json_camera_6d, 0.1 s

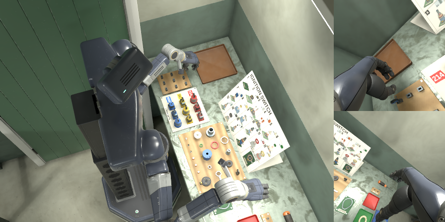R 301 301 1396, 2 44 90, 96 -27 11, 96, tips 15 -12 123, 21 106 124, 4 106 125, -13 107 122, -28 104 102. L 129 -236 2044, 0 35 94, -96 27 -10, 20, tips 15 -29 124, 24 -64 125, 6 -65 126, -10 -40 66, -21 -39 60. Base. Camera 1838, -2 -44 -90
{"right": {"position": [0.301, 0.301, 1.396], "rotation": [-0.290, -0.859, 0.421, 0.957, -0.269, 0.112], "gripper": 0.096, "thumb": [0.015, -0.012, 0.123], "index": [0.021, 0.106, 0.124], "middle": [0.004, 0.106, 0.125], "ring": [-0.013, 0.107, 0.122], "little": [-0.028, 0.104, 0.102]}, "left": {"position": [0.129, -0.236, 2.044], "rotation": [0.288, 0.897, -0.336, -0.958, 0.270, -0.101], "gripper": 0.020, "thumb": [0.015, -0.029, 0.124], "index": [0.024, -0.064, 0.125], "middle": [0.006, -0.065, 0.126], "ring": [-0.010, -0.040, 0.066], "little": [-0.021, -0.039, 0.060]}, "base": [0.000, 0.000, 0.000]}

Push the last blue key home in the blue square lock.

{"right": {"position": [0.301, 0.301, 1.396], "rotation": [-0.290, -0.859, 0.422, 0.957, -0.269, 0.111], "gripper": 0.096, "thumb": [0.015, -0.012, 0.123], "index": [0.021, 0.106, 0.124], "middle": [0.004, 0.106, 0.125], "ring": [-0.013, 0.107, 0.122], "little": [-0.028, 0.104, 0.102]}, "left": {"position": [0.091, -0.255, 2.063], "rotation": [0.297, 0.877, -0.378, -0.955, 0.278, -0.104], "gripper": 0.020, "thumb": [0.015, -0.030, 0.124], "index": [0.024, -0.064, 0.125], "middle": [0.006, -0.064, 0.125], "ring": [-0.010, -0.040, 0.066], "little": [-0.021, -0.039, 0.060]}, "base": [0.000, 0.000, 0.000]}
